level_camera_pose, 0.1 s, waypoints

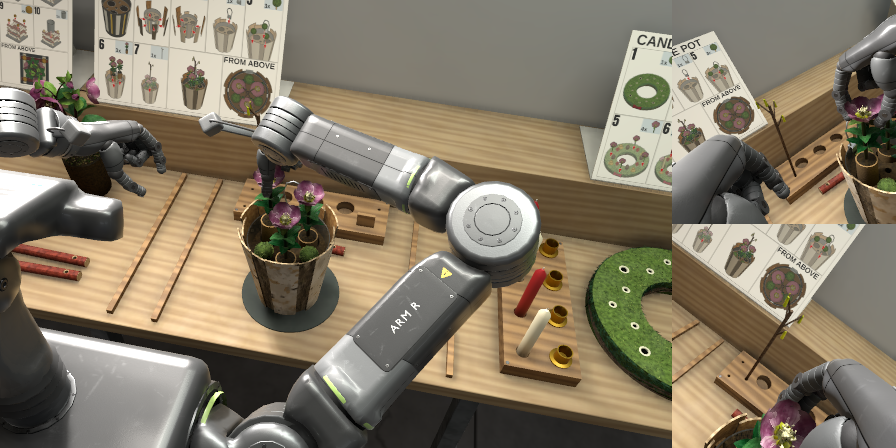R -77 648 702, -14 99 1, 4 -1 100, 29, tips 15 25 124, 23 70 125, 6 67 124, -10 42 58, -22 41 52. L -263 620 668, 39 92 -3, -44 16 -88, 22, tips 15 -21 124, 15 -72 125, 6 -43 74, -10 -41 66, -21 -39 59. Base. Camera 1796, 4 73 68, 100 -6 0
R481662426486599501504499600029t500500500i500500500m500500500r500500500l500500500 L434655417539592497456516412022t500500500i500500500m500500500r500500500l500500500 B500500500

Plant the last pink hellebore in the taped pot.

R481669426486599500504500600014t500505499i500497499m500499500l501499501 L434655417539592497456516411023
